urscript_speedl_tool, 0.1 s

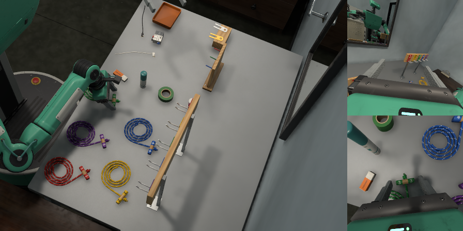R -86 1553 862, 42 91 0, 0 0 -100, 74. L 96 1201 1039, 44 7 -89, -88 -17 -45, 110. Camera 1580, 8 89 46, 100 -10 0

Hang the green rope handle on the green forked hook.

speedl(in_tool([-0.005, 0.003, 0.028, 0.00, 0.00, 0.00]), a=5) # right
rq_move(83) # right
speedl(in_tool([0.000, 0.000, 0.000, 0.00, 0.00, 0.00]), a=5) # left
rq_move(0) # left
